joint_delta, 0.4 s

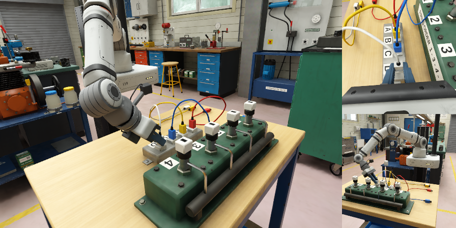R joints 35 67 66 35 76 -142, 620 -240 65, 2 67 -75, 100 -2 0, 20. Torso joints 569. Base. Camera 1015 -579 357, -65 66 -38, 72 69 -5

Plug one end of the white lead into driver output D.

R500499500499500501518 B500500500
